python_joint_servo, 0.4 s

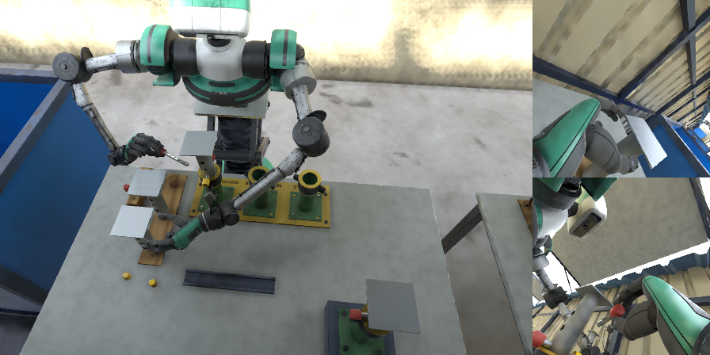R joints 85 84 -124 117 40 82 21, 344 -175 272, 32 95 0, 0 0 100, 14, tips 15 32 124, 24 61 126, 6 59 125, -10 43 56, -22 42 51. L joints 90 21 -111 76 68 21 103, 587 -138 208, -18 -97 -13, -98 19 0, 72, tips 15 -4 124, 24 -91 125, 6 -90 125, -10 -40 66, -22 -39 59. Torso joints 209. Base. Camera 996 237 1074, -58 -6 -81, -9 100 -1
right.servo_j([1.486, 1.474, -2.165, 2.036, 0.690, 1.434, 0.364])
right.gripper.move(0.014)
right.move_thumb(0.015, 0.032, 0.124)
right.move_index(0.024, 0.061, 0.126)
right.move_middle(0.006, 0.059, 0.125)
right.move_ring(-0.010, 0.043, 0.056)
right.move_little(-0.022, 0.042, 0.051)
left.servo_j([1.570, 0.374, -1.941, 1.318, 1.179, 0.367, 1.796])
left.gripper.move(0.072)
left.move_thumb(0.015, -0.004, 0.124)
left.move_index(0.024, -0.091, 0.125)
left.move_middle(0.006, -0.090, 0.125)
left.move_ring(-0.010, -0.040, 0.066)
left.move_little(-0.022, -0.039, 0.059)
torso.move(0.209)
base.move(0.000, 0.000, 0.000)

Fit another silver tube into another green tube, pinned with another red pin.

right.servo_j([1.488, 1.476, -2.164, 2.040, 0.690, 1.432, 0.365])
right.gripper.move(0.000)
right.move_thumb(0.017, 0.045, 0.121)
right.move_index(0.022, 0.053, 0.123)
right.move_middle(0.006, 0.054, 0.123)
right.move_little(-0.021, 0.041, 0.052)
left.servo_j([1.471, 0.247, -1.852, 1.238, 1.262, 0.303, 1.640])
left.move_thumb(0.015, -0.003, 0.124)
left.move_middle(0.006, -0.091, 0.125)
left.move_little(-0.021, -0.039, 0.060)
